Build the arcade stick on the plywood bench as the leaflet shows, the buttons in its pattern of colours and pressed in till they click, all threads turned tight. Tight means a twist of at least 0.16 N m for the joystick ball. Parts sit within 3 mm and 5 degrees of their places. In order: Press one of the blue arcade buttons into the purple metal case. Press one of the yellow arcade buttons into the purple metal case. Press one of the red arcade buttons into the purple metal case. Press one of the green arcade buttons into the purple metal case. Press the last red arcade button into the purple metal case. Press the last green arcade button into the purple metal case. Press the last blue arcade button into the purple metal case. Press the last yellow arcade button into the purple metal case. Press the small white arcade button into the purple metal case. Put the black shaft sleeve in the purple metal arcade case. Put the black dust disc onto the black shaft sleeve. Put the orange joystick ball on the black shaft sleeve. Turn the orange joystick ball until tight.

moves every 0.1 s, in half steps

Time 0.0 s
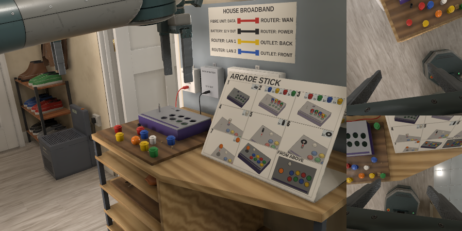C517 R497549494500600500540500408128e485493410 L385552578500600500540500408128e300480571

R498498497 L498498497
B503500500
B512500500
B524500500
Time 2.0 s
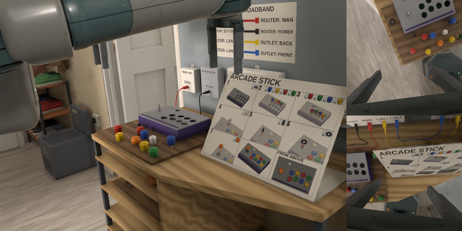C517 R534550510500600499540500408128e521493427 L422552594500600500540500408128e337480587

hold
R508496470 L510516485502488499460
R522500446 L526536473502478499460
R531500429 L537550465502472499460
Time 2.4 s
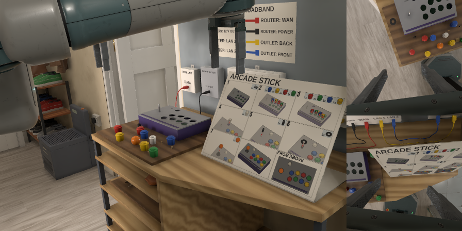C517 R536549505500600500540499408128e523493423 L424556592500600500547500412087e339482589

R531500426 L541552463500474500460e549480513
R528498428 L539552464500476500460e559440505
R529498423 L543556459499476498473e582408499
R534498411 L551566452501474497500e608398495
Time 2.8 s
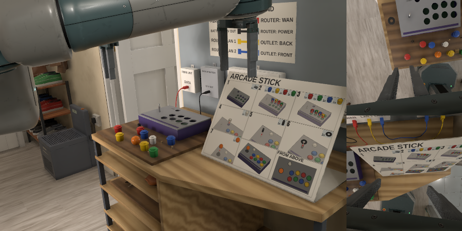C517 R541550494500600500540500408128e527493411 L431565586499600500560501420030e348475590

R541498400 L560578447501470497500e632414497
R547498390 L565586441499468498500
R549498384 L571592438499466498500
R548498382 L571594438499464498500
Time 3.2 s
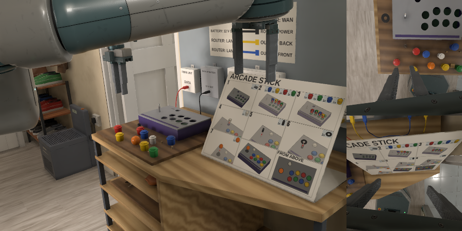C517 R549550476500600500540500408128e531494395 L443580577499600501574501432030e371464590

R546498383 L570594437500464496500
R548498382 L570596437500464496500
R544498389 L564592440498464497500
R537498405 L559584445499464498500
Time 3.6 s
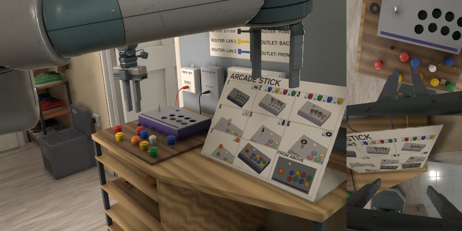C517 R557550457500600500540500408128e532495378 L454596567499600500586501449030e396467589

R526498429 L548570456499462498500
R515498459 L534554471501462497500
R505498481 L520536482501468497500
L510520490500480496500
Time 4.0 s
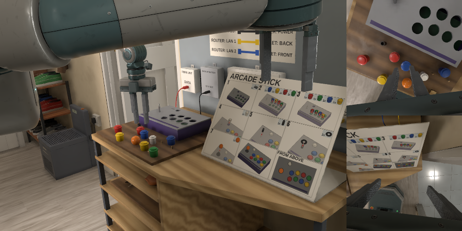C517 R560550450500600500540500408128e531496371 L460605562499600501595501468030e411472587

hold
L501500497499496498500
L499498498
hold
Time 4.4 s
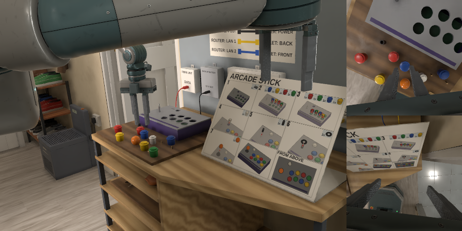C517 R560550450500600500540500408128e531496371 L460606562500600500596500470030e411473587

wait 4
R496496498 L496496498
hold
hold
hold
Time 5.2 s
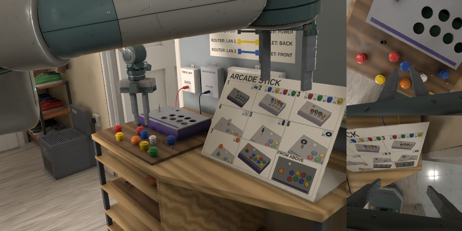C517 R560549450500600500540500408128e531495371 L460606562500600500596500470030e411473587

R498498497 L501522497
L503544498
L503548498
L502534499
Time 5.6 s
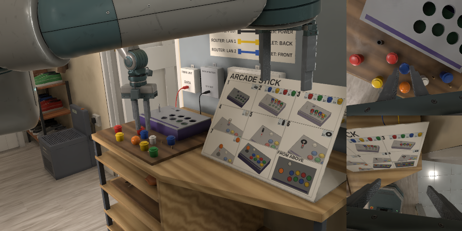C517 R560550450500600500540500408128e531495371 L461612562500600500595500470030e414476587

L501518497
L498510497
hold
hold
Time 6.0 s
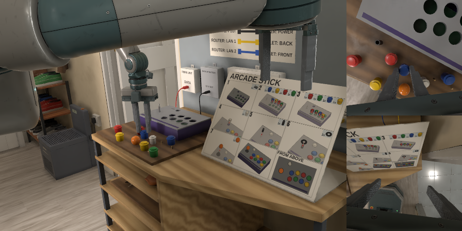C517 R560549450500600500540500408128e531495371 L461614562500600500596500470030e416478587

hold
L497500499500500500470
hold
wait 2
L500486500
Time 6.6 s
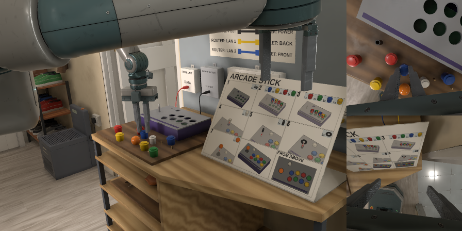C517 R560549450500600500540500408128e531496371 L461614562500600500595500470022e416478587

L500460500
L510430510
L526408524
L548408546
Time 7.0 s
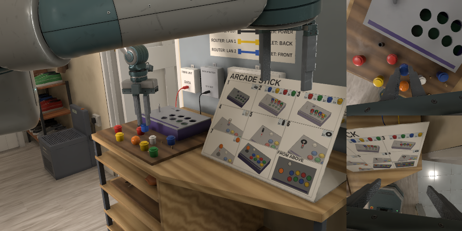C517 R560549450500600500540500408128e531495371 L462605564501600500596499470023e411472587

L570424566
L585448580
L595472588
L591492586
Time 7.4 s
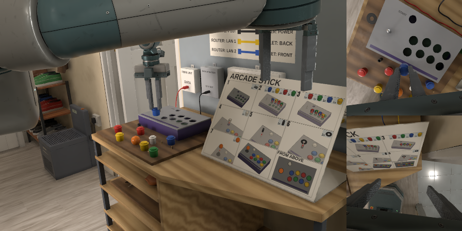C517 R560549450500600500540500408128e531496371 L475595576500600499595500470022e412471586

L579506577
L563512561
L544516544e549526485
L527514526e545508481
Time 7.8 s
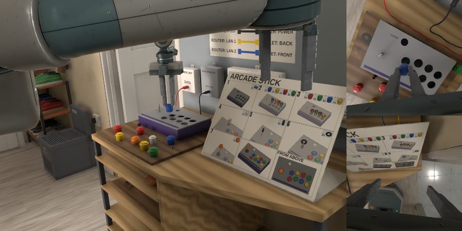C517 R560549450500600500540500408128e531495371 L487597588500600499595500470022e419477585

Le533502485
L504502502
L500500500502500499500
hold
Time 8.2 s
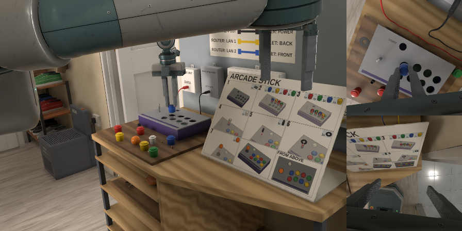C517 R560549450500600500540500408128e531495371 L489598590500600500595500470022e422476584

hold
L498508497e518504492
L498518497e530502485
L498524497e541500479
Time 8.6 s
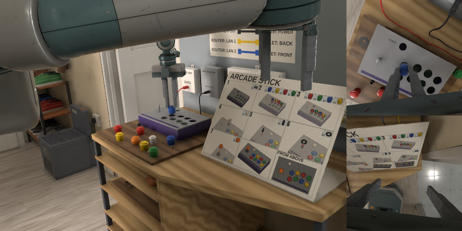C517 R560549450500600500540500408128e531496371 L489599589500600500595500470022e424476583

L499526498e547498473
L497528499e554494466
L497524499e542498473
Le531502482
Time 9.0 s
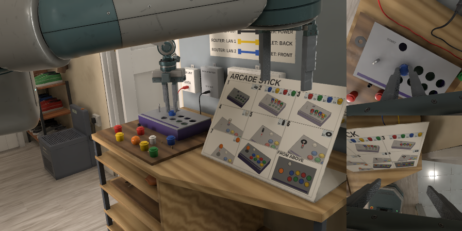C517 R560549450500600500540500408128e531496371 L489604589501600500595500470022e431474578

hold
hold
hold
hold
R499504498e501506506 Le502510499
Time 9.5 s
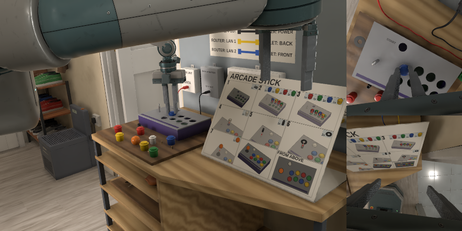C517 R560549450500600500540500408128e531495371 L489605590500600500595500470022e432474577

R499514498e501516506 Le499512498
R499524498e501526506 Le496516498
R497532499e501536506 Le493518500
R497534499e501540506 Le492520498
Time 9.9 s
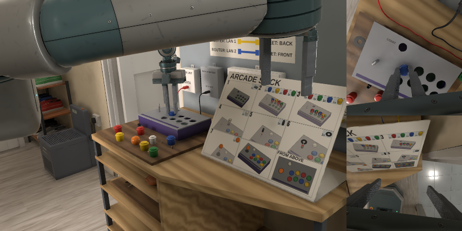C517 R560553450500600500540500408128e531499371 L489605590501600500595500470022e431475577

R497532499e501538506 Le495520499
R498526497e501530506 L496498498e496518498
hold
hold
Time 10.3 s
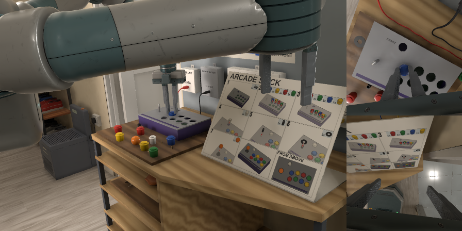C517 R560558450500600499540500408128e531504371 L489605589500600500595500470022e429477577

hold
R497498499
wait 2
L499504498
L500510500499500503500e503528510
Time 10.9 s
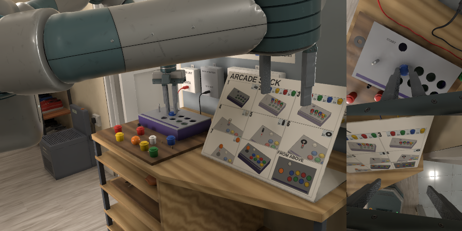C517 R560558450500600500540500408128e531504371 L489606589500600500595500470022e429477577

L500520500e500540516
L498526501e498546520
L497526499e499538514
L497522499e501528509
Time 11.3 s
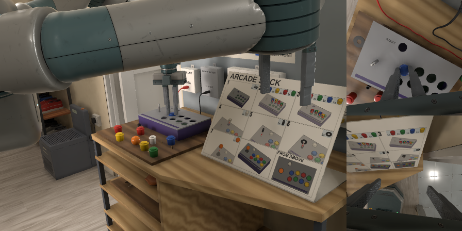C517 R560558450500600500540500408128e531504371 L489607589500600500595501470022e428481579

L497508499e493518508
L497496499e491508508
L497492499
hold
